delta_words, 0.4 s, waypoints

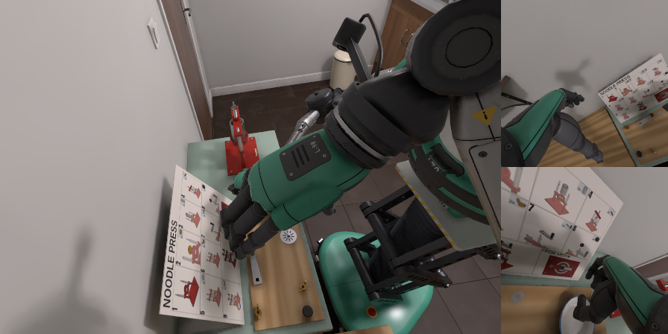R -76 709 478, -2 100 4, -94 -4 35, 20, tips 17 22 106, 17 71 108, 6 43 74, -10 40 66, -21 39 60. L 16 276 156, 0 100 0, 99 0 17, 96, tips 15 12 123, 21 -106 124, 4 -106 125, -13 -107 122, -28 -104 102. Base. Camera 837, -7 75 65, 100 9 0

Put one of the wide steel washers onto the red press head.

R right 9 down 84 near 90 tipnear 2 cw 12 tipleft 1 close 1t500500500i500501500m500500500r500500500l500500500 L right 0 B500500500
